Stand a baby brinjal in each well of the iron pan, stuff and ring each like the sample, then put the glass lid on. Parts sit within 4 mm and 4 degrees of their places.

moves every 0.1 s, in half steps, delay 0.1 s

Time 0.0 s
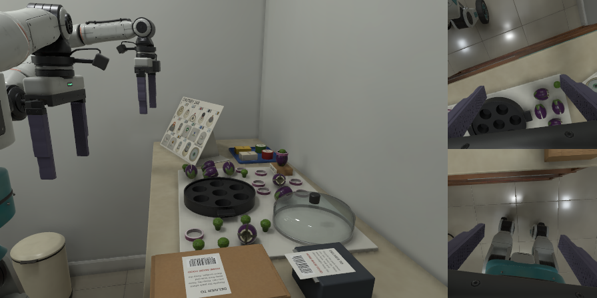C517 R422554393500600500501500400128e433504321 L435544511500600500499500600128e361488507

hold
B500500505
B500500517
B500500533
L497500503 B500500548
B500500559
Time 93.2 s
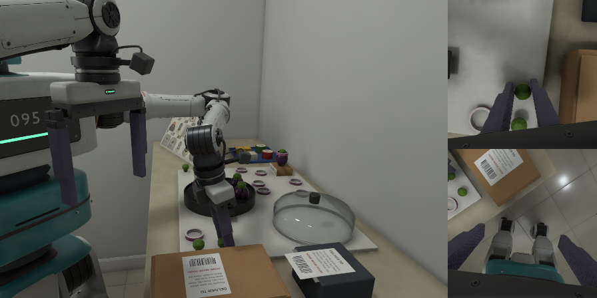C517 R453554367500600500449500414128e424505300 L504607408521597509540500409030e494534477

hold
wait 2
L500498500
L500486500
L498470501
L498444507498498501500
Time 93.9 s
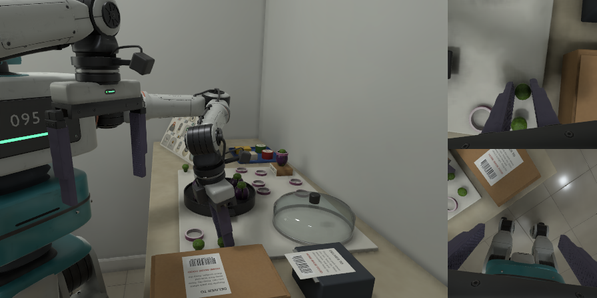C517 R453554367500600500449500414128e424505300 L504605408521597509540500409028e494533477

L499422517498494501500e489468518
L497414542500488500500e477466538
L494418569501484502500
L492440594501480502500
L492464613501478502500
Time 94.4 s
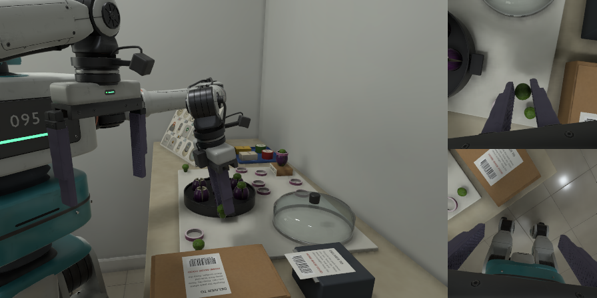C517 R453554367500600500449500414128e424505300 L503584420519598510549499413028e486527491

L491486621501478502500
L490498623501478502500
L490502623501480502500
L491502624502480499500
L488504624502478499500
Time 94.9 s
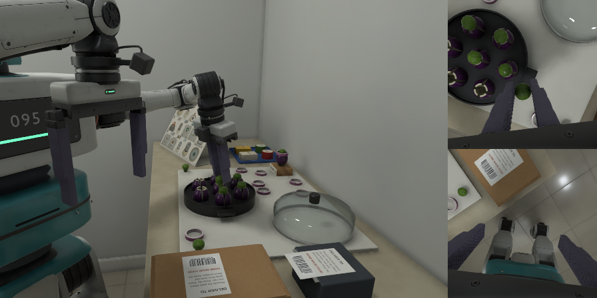C517 R453554367500600500449500414128e424505300 L501582450516598513564499423028e463532510

L487506622503478500500
L490504620503480500500e392486528
Re500498500 L491504618503480500500e398466517
L492510604503486500500
L494516582502492499500
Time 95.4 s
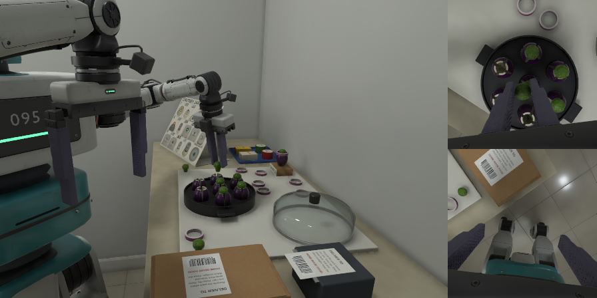C517 R453554367500600500449500414128e424505300 L498583487513598517579500439028e428530520

L498522549502494499500
L498526523
L499516508
hold
hold
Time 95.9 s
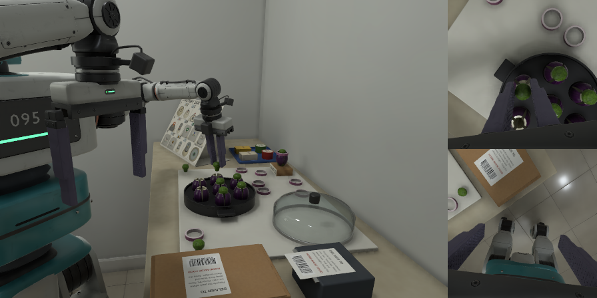C517 R453554367500600500448500414128e424504300 L498588496513598518581500441028e423530520

hold
L502510499
L502518499
L500524500
L500526500
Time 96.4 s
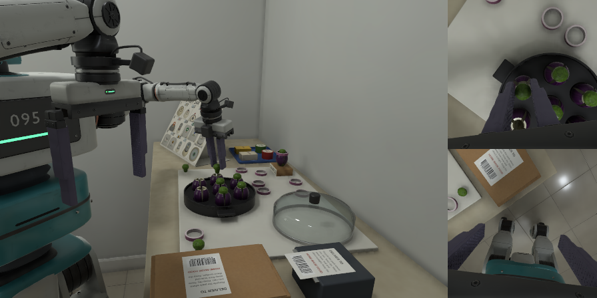C517 R453554367500600500449500414128e424504300 L498592496513597518581500441028e423530520

L500522500
L500518500500500500508
L500512500e498510501
Le500510500
hold
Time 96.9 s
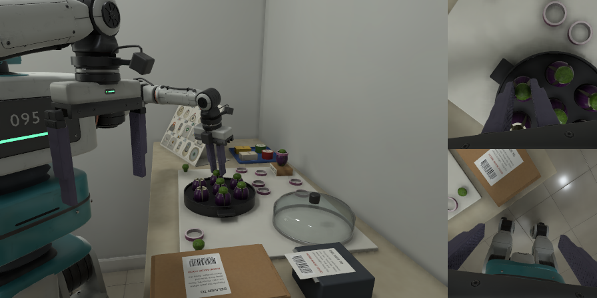C517 R453554367500600500449500414128e424504300 L498596496513597518581500441028e423530520

hold
hold
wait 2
L500486500
L497470503500498500503
L487464516497486500500
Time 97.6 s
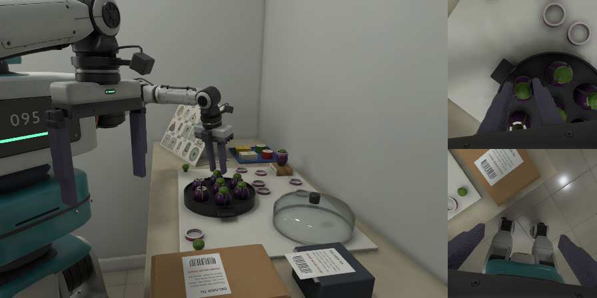C517 R453554367500600500449500414128e424504300 L498594496513597518581500441036e423531520

L475468532494470502500
L466482546492450507500
L458496552492434507500e482504497
L456506554494426508500e482498497
L455510552495424510500e486470496
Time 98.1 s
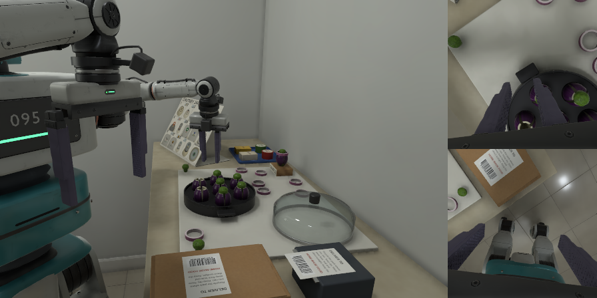C517 R453554367500600500448500414128e424505300 L488589509500599515599502488039e416530519

L455508552501424510500
L457508551504424510500
L458510549505424512500e497468497
L458510549508426512500e502462496
L457508548513426512500e506476498
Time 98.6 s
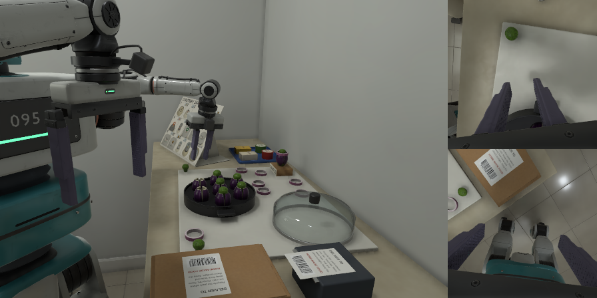C517 R453554367500600500449500414128e424505300 L476591523480598510581511558039e415521518

L458508547515426514500e510488499
L460508545517428514500e516470497
L460508545519432516500e520464496
L463506546519440513500e517482498
L467508542518450511500
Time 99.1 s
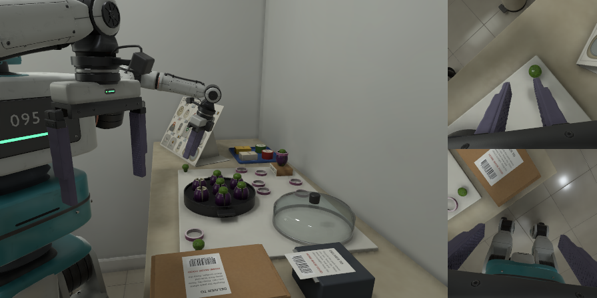C517 R453554367500600500449500414128e424505300 L465594536462592505526505596039e418515518

L472506535512468508500
L480506528505486503500
L487502516503496500500
hold
L500500500
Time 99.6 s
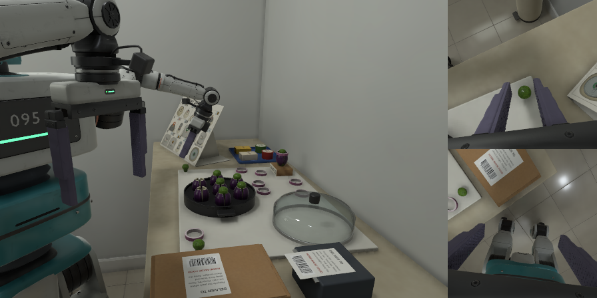C517 R453554367500600500448500414128e424505300 L460595542458591504510500599039e419515518

hold
L500502500
L500514500
L502528499500500500497
L503538500
L501540502
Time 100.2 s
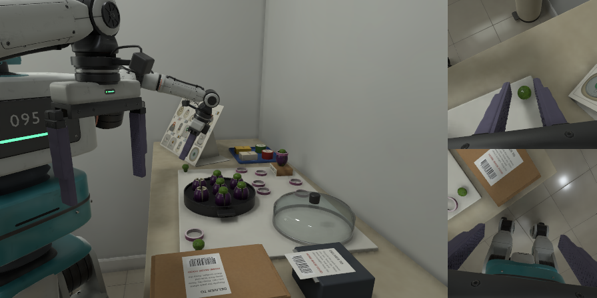C517 R453554367500600500449500414128e424505300 L461599542458591505511500599039e420516518

L500536500
L502528499500500500496
L502516499
L500508500500500500497
hold
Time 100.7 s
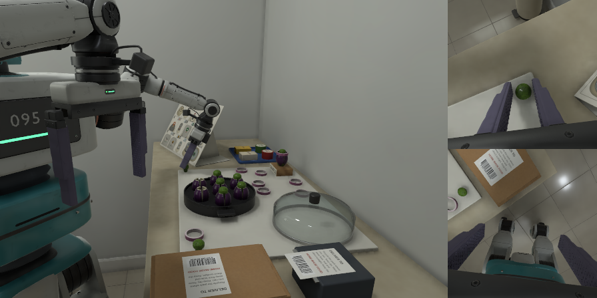C517 R453554367500600500449500414128e424505300 L461606542458590504510500599032e422518519

L500502500500500500497
hold
L500500500500500500497
hold
hold
L500498500
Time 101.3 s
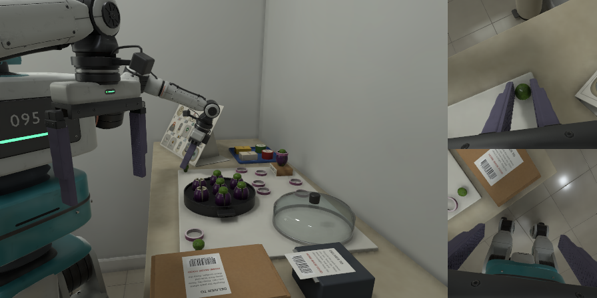C517 R453554367500600500449500414128e424505300 L461607542458590504510500599027e422518519

L500486500
L502470499
L507454481500498500500
L513446457500496500500
L525452425500490500500
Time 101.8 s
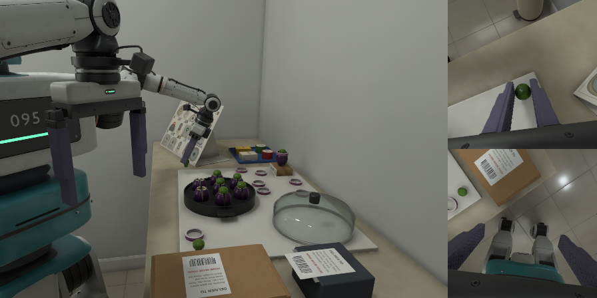C517 R453554367500600500449500414128e424505300 L462598537458591504509500600027e420515518

L534464396500484500500e517478496
L540476381500484500500
L541482377500482500500
L541486377497482500500
L540488378497482500500
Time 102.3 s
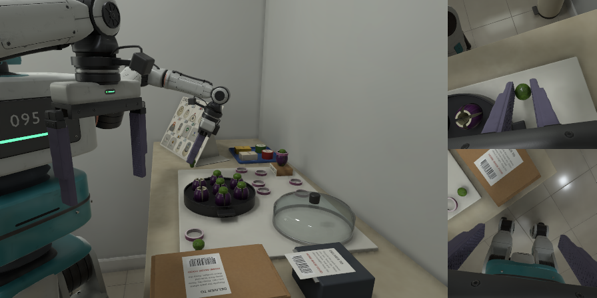C517 R453554367500600500448500414128e424505300 L471591509458591499495499600027e425512517

L535488390498484501500
L531490407498488501500
L523494432
L515496456497496500500
L507496478
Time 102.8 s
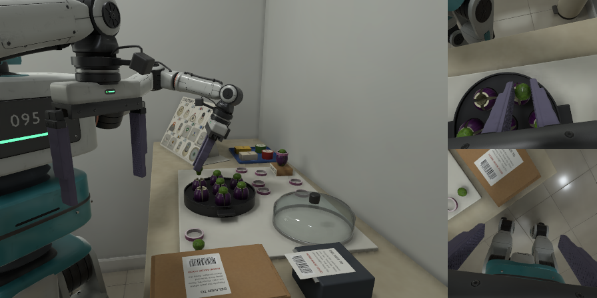C517 R453554367500600500449500414128e424504300 L480588484458591494485499599027e439516517

hold
hold
hold
L501510502
L501520502
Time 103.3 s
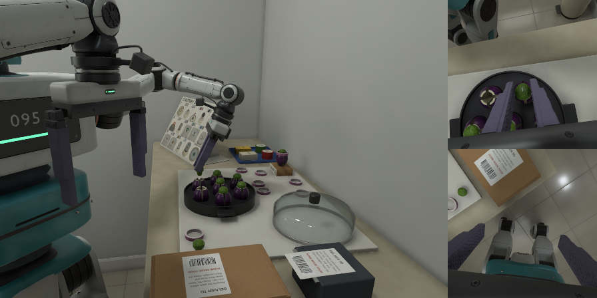C517 R453554367500600500449500414128e424505300 L480588483458591494484500599027e440516517

L500524500
L500526500
L500524500
L500518500500500500509
L500510500
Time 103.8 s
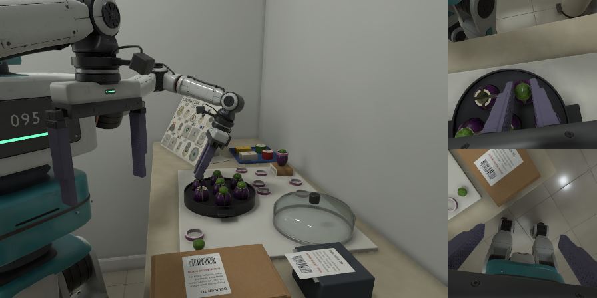C517 R453554367500600500449500414128e424505300 L480595483458591493484500599027e441516517

L500506500
hold
hold
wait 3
L500484500e498508501
L502468496500500500503
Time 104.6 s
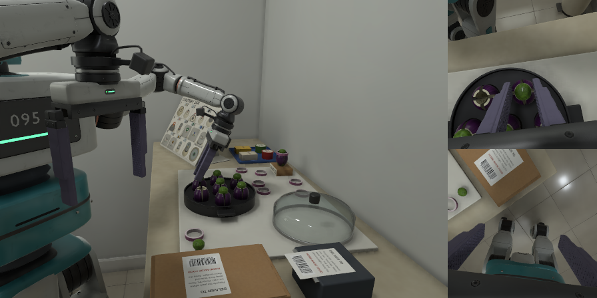C517 R453554367500600500448500414128e424505300 L480595483458591493484500599036e441517517

L503462476
L504466449500498500500
L506482413500492500500
L508502384500488500500
L509512370500486500500
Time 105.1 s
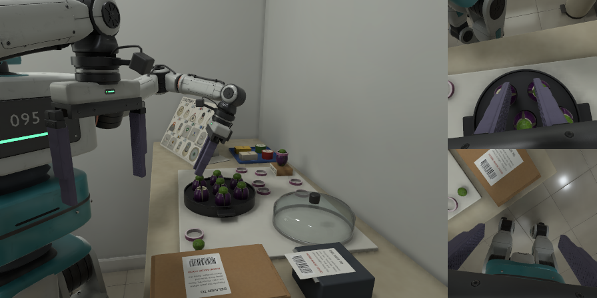C517 R453554367500600500449500414128e424505300 L481587468459591492481500598039e449520515

L510514367498486501500
L510516367498484501500
L510518367500484500500
L512516368499486498500
L512514370497486500500
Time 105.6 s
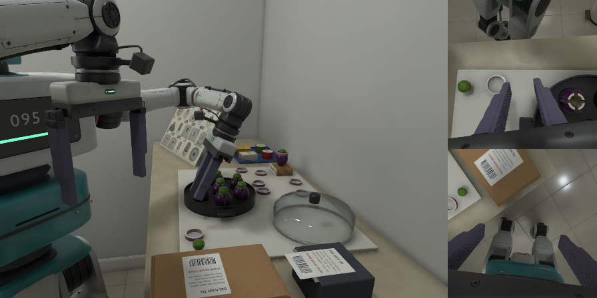C517 R453554367500600500449500414128e424504300 L483592432460591488468499595039e474534503

L508514384497486500500e567540434
L508512403497490500500e554528437
L506508431
L505506456
L503504479499498498500
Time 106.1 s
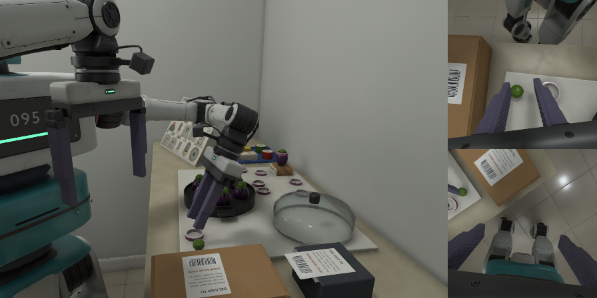C517 R453554367500600500449500414128e424504300 L485594406461591484460499592039e488543487

hold
hold
hold
L500514500
L501528502500500500497
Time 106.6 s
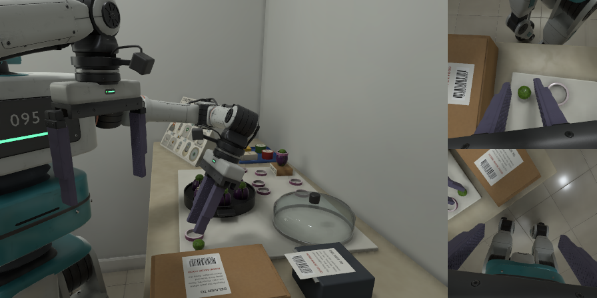C517 R453554367500600500449500414128e424504300 L485595404462591483459500591039e488543487

L501538502
L503540500500500500500
L500536500
L500528500500500500497
L500518500
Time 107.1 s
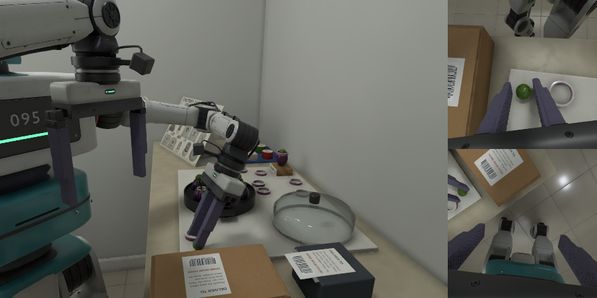C517 R453554367500600500448500414128e424504300 L486605404461590483460500592033e487546487

L500508500500500500497
hold
L500500500500500500497
hold
L500500500500500500497
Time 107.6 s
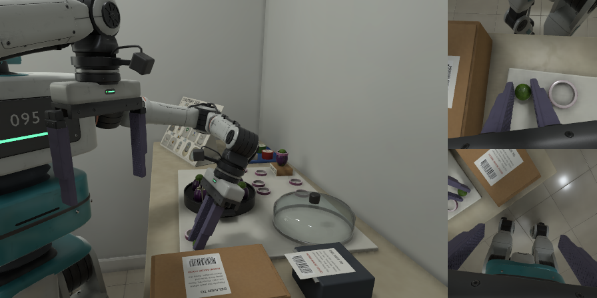C517 R453554367500600500448500414128e424504300 L486607404461590483460500591028e487546487

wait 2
L500498500
L500486500
L501470504500498497500
L500454521500494497500
L498444547500488500500
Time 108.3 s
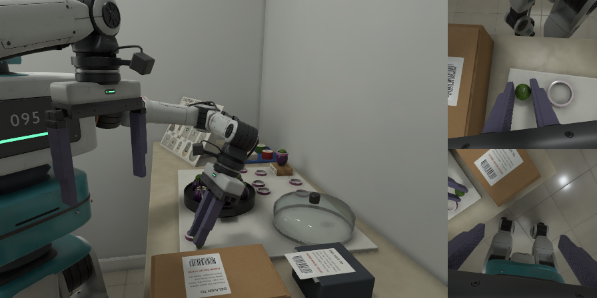C517 R453554367500600500449500414128e424504300 L486602405462591483459500591027e487545487

L497452579500478500500
L495464605502470499500
L493476617502468499500
L494482619500468500500e376424573
L496484620500466503500e371430556
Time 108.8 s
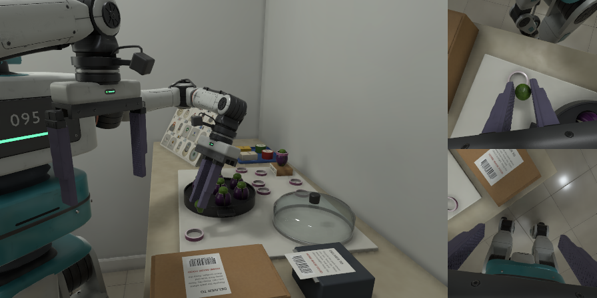C517 R453554367500600500448500414128e424505300 L485591434470591473435501576027e459525512

L497484619500466503500e377444538
L497486606500472503500
L495490589501480502500
L498492565501490502500
L498496541501496502500
